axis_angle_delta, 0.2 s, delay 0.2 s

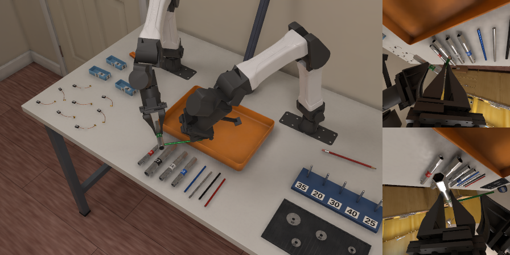R 442 -68 87, 39 52 -76, -72 68 10, 17. L 417 53 105, 26 -54 -80, 69 68 -24, 5. Camera 1043 481 958, -56 -39 -73, -58 82 0

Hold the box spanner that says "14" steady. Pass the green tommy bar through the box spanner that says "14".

right gripper: 0.7
left position: 0.7 -0.5 -0.1; rotation: -0.58 -0.51 -0.63 0.3; gripper: 0.0
